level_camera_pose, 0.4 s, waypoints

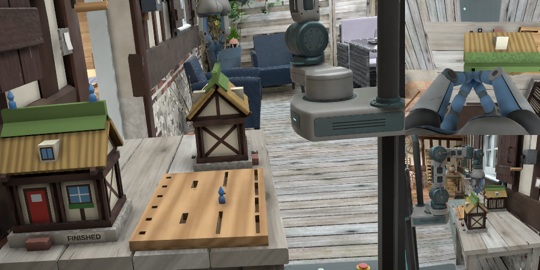R 31 113 1505, -3 100 0, -76 -2 -65, 5, tips 0 -10 158, 13 0 157, 0 13 157, -11 0 157. Base. Camera 460, -2 25 97, 100 10 0
R508528626497600500424498435005t500500500i500500500m500500500r500500500 B500500500

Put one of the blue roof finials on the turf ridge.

R508532626499600500424499435000t500511494i484500491m502484491r515500491
